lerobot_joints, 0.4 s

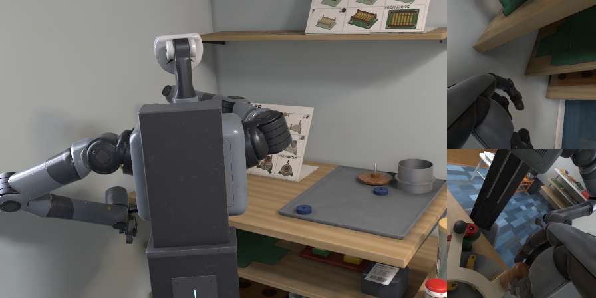R joints 93 6 -64 33 116 -111 -111, 563 65 954, 0 -1 -100, -96 28 0, 22, tips 17 28 123, 25 65 124, 6 67 124, -13 40 63. L joints -6 76 -48 131 -2 -54 85, 401 258 722, 0 0 -100, -100 -9 0, 16, tips 18 -24 107, 26 -69 109, 6 -44 75, -13 -40 67. Torso joints 597. Base. Camera -1278 -102 1530, 96 1 -29, -1 -100 -7
{"right_j1.pos": 92.8, "right_j2.pos": 6.0, "right_j3.pos": -64.0, "right_j4.pos": 33.5, "right_j5.pos": 116.5, "right_j6.pos": -110.9, "right_j7.pos": -110.9, "right_grip.pos": 23, "right_thumb_x.pos": 16.6, "right_thumb_y.pos": 27.5, "right_thumb_z.pos": 123.1, "right_index_x.pos": 25.2, "right_index_y.pos": 65.3, "right_index_z.pos": 124.2, "right_middle_x.pos": 5.6, "right_middle_y.pos": 67.4, "right_middle_z.pos": 124.0, "right_ring_x.pos": -13.2, "right_ring_y.pos": 40.1, "right_ring_z.pos": 63.2, "left_j1.pos": -5.6, "left_j2.pos": 75.7, "left_j3.pos": -48.3, "left_j4.pos": 131.4, "left_j5.pos": -2.1, "left_j6.pos": -53.8, "left_j7.pos": 84.8, "left_grip.pos": 17, "left_thumb_x.pos": 17.5, "left_thumb_y.pos": -24.0, "left_thumb_z.pos": 107.4, "left_index_x.pos": 26.0, "left_index_y.pos": -68.8, "left_index_z.pos": 109.0, "left_middle_x.pos": 5.6, "left_middle_y.pos": -43.9, "left_middle_z.pos": 74.9, "left_ring_x.pos": -13.1, "left_ring_y.pos": -40.4, "left_ring_z.pos": 66.6, "t1.pos": 596.6, "forward.pos": 0.0, "left.pos": 0.0, "turn_left.pos": 0.0}

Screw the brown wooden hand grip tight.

{"right_j1.pos": 92.2, "right_j2.pos": 13.4, "right_j3.pos": -69.6, "right_j4.pos": 43.5, "right_j5.pos": 124.8, "right_j6.pos": -102.0, "right_j7.pos": -100.2, "right_grip.pos": 8, "right_thumb_x.pos": 18.6, "right_thumb_y.pos": 43.4, "right_thumb_z.pos": 118.2, "right_index_x.pos": 24.2, "right_index_y.pos": 58.3, "right_index_z.pos": 122.2, "right_middle_x.pos": 5.6, "right_middle_y.pos": 59.4, "right_middle_z.pos": 121.1, "right_ring_x.pos": -13.2, "right_ring_y.pos": 40.2, "right_ring_z.pos": 58.3, "left_j1.pos": -5.6, "left_j2.pos": 75.4, "left_j3.pos": -48.3, "left_j4.pos": 131.3, "left_j5.pos": -2.1, "left_j6.pos": -54.1, "left_j7.pos": 84.5, "left_grip.pos": 17, "left_thumb_x.pos": 17.6, "left_thumb_y.pos": -23.8, "left_thumb_z.pos": 107.4, "left_index_x.pos": 26.3, "left_index_y.pos": -68.1, "left_index_z.pos": 109.0, "left_middle_x.pos": 5.6, "left_middle_y.pos": -44.0, "left_middle_z.pos": 74.2, "left_ring_x.pos": -13.1, "left_ring_y.pos": -40.4, "left_ring_z.pos": 66.7, "t1.pos": 597.0, "forward.pos": 0.0, "left.pos": 0.0, "turn_left.pos": 0.0}
